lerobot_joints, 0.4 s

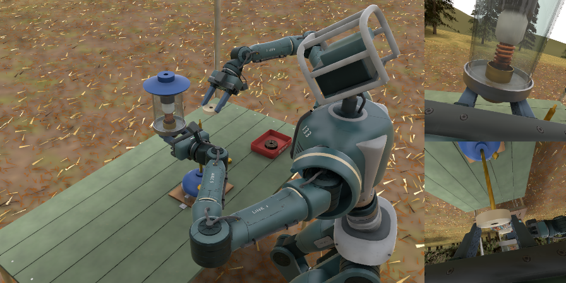R joints 122 56 -110 110 -50 44 -28, 471 -103 350, 25 72 -64, -94 34 2, 53. L joints 89 57 -92 132 -5 -50 -87, 522 107 361, 91 -42 0, -42 -91 0, 46. Torso joints 324. Base. Camera 16 1013 1015, 31 -77 -56, -93 -37 0
{"right_j1.pos": 122.0, "right_j2.pos": 55.9, "right_j3.pos": -110.1, "right_j4.pos": 109.9, "right_j5.pos": -49.6, "right_j6.pos": 44.3, "right_j7.pos": -27.5, "right_grip.pos": 48, "left_j1.pos": 88.6, "left_j2.pos": 57.1, "left_j3.pos": -92.5, "left_j4.pos": 131.9, "left_j5.pos": -4.9, "left_j6.pos": -50.0, "left_j7.pos": -87.3, "left_grip.pos": 42, "t1.pos": 324.4, "forward.pos": 0.0, "left.pos": 0.0, "turn_left.pos": 0.0}

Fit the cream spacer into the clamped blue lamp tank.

{"right_j1.pos": 121.0, "right_j2.pos": 50.5, "right_j3.pos": -109.7, "right_j4.pos": 107.6, "right_j5.pos": -50.5, "right_j6.pos": 41.8, "right_j7.pos": -25.0, "right_grip.pos": 39, "left_j1.pos": 88.6, "left_j2.pos": 57.1, "left_j3.pos": -92.4, "left_j4.pos": 132.0, "left_j5.pos": -5.1, "left_j6.pos": -50.1, "left_j7.pos": -87.2, "left_grip.pos": 33, "t1.pos": 324.7, "forward.pos": -0.2, "left.pos": -0.1, "turn_left.pos": 0.0}
